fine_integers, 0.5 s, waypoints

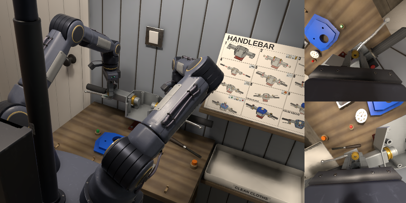R 585 -169 177, 0 0 -100, 33 94 0, 22. L 587 163 177, 0 0 -100, 72 70 0, 23. Base. Camera -473 -458 850, 81 31 -50, 40 -91 9
58512,-16865,17671,-5263,-30964,-14,2239,58726,16340,17669,12261,28914,-67,2272,0,0,0

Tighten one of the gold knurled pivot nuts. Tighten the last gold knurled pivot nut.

58477,-16892,17698,-14349,-27935,-30,11,58862,16441,17596,20315,23876,-35,35,-1,5,-1
